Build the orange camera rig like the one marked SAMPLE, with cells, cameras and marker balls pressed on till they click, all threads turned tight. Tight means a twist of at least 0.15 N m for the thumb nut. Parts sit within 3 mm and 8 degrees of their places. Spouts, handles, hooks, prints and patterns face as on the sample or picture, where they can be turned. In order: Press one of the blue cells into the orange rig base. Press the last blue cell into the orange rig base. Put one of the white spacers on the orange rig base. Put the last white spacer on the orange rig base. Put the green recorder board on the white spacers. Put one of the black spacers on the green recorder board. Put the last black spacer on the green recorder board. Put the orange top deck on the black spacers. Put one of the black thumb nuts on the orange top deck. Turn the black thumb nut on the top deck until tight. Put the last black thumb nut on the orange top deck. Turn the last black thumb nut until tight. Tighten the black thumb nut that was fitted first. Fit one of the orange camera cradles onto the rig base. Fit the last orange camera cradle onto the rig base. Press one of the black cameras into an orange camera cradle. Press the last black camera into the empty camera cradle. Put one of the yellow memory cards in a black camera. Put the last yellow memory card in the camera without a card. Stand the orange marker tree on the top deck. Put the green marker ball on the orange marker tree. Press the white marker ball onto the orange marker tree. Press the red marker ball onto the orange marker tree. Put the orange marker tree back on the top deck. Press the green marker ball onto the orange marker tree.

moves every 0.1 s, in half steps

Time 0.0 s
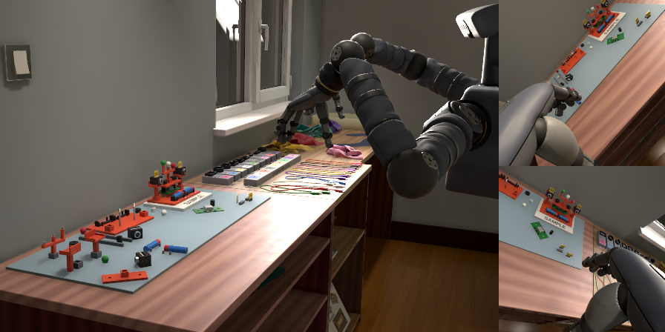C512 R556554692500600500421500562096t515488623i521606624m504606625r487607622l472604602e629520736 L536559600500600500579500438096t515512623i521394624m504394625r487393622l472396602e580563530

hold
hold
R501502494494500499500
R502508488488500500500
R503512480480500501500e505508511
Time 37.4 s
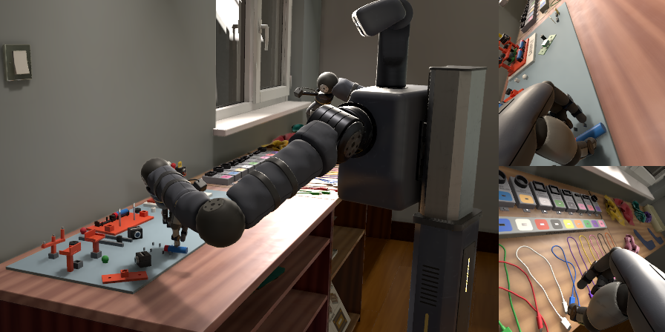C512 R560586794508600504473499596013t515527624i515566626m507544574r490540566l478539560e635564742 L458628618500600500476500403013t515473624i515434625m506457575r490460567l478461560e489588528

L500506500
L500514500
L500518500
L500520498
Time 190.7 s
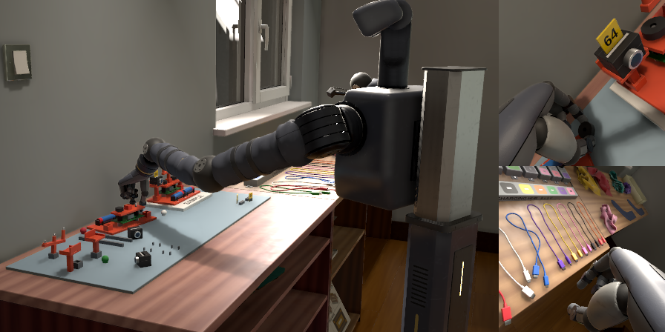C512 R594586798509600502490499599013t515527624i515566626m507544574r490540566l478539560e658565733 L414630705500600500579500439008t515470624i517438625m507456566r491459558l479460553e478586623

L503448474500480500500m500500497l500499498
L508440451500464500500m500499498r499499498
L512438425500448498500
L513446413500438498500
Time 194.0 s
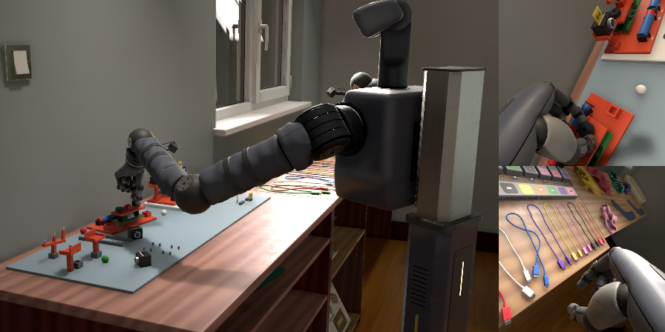C512 R594586798509600502490499599013t515527624i515566626m507544574r490540566l478539560e658565733 L419620680500600499549499413008t516469624i516437625m507455563r490457556l478458551e470591594

L500498502502554500500
L500498502502522500500
L500498500500504500500
hold
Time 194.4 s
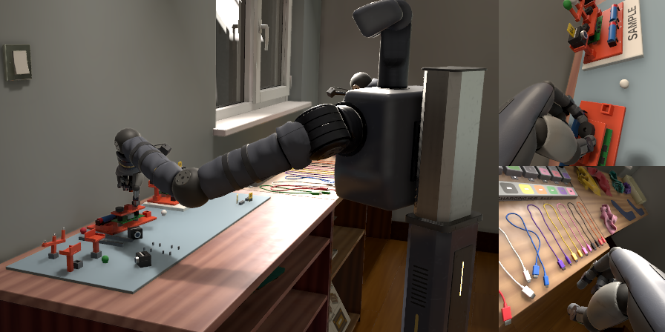C512 R594586797509600502490499599013t515527624i515566626m507544574r490540566l478539560e658565733 L418620680500600500519500402008t516470624i516438625m507455563r490457556l478458551e469588596

Lt501487496i501513496
Lt500495499i500504499
Lt500501500i500499500
L500494500t500502500i501498500
L500490500500494500500t500503500i500497500
L502486500500456500500t500504500i500496500e514526500
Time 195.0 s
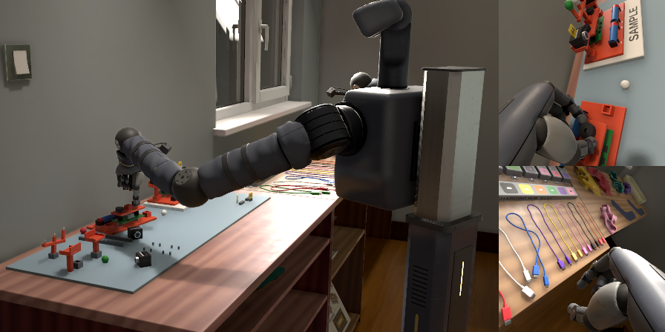C512 R594586798509600502490499599013t515527624i515566626m507544574r490540566l478539560e658565733 L418619680500600500520500402013t516473624i516435625m507455563r490457556l478458551e469588596

L502486496498416500500t500504500i500496500m500501505r500502504l500501504e528548504
L504490497500394500500i500497500m500502507l500501503
L502494500500386500500m500501508r500502507l501502506
L500500502500384500500i499499500m500500506r500500504l500500503
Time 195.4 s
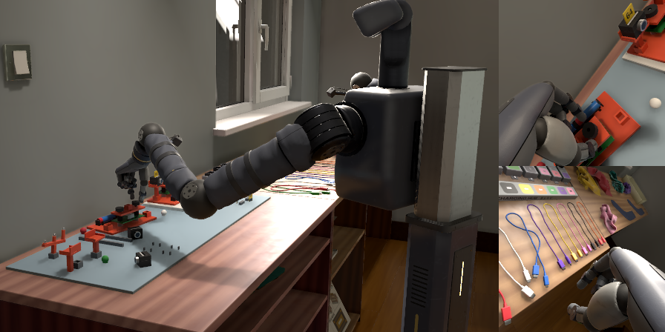C512 R594586797509600502490499599013t515527624i515566626m507544574r490540566l478539560e658565733 L419617680501600500579499438017t515476624i516431625m507457569r490459560l478460554e474596599

L500500502500384502500m500500505r500500504l500500503
L500504502498384502500m500500502r500500502l500500502
L498506502498390500500m499500502r500500502
L500512500498426500500r500500502
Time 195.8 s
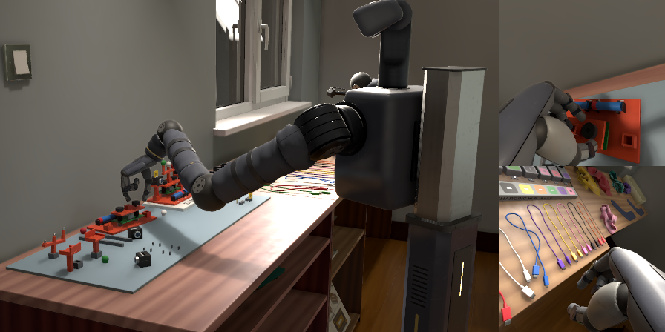C512 R594586798509600502490499599013t515527624i515566626m507544574r490540566l478539560e658565733 L419617680501600501599499516018t515476624i515431625m507457573r490459564l478460558e479594616

L500516500498470502500l501500501
L500514498r500501501
Lr500501501
Ll500501501
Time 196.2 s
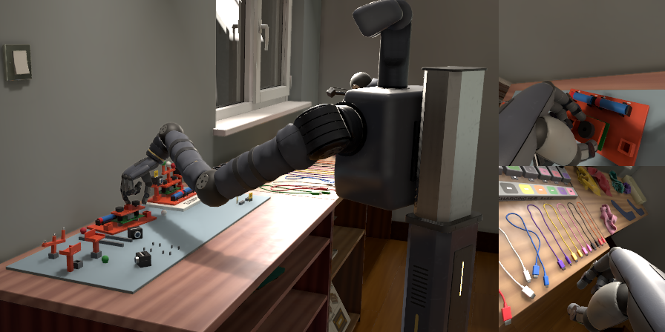C512 R594586797509600502490499599013t515527624i515566626m507544574r490540566l478539560e658565733 L419620680500600500596500529018t515476624i515430625m506457574r490460566l479460559e481594619

hold
Lt500496500i500503500
Lt500495500i500505500
Lt500495500i500505500
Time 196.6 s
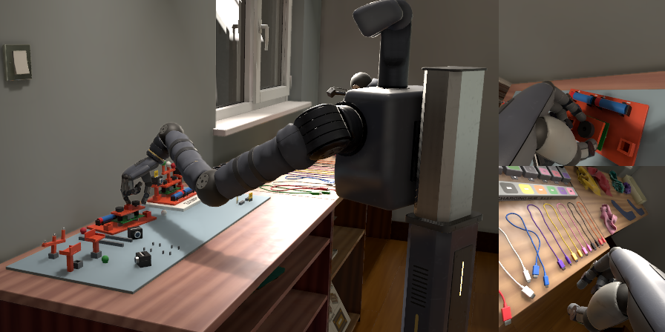C512 R594586798509600502490499599013t515527624i515566626m507544574r490540566l478539560e658565733 L419620680500600500596500529014t516474624i515432626m506457574r490460566l479461560e481594619

Lt499495500i500505500
L500498500500504500500t499496500i500505500
L502500500500542498500t500496500i500501500
L504502499500586498500t500497499i500505499
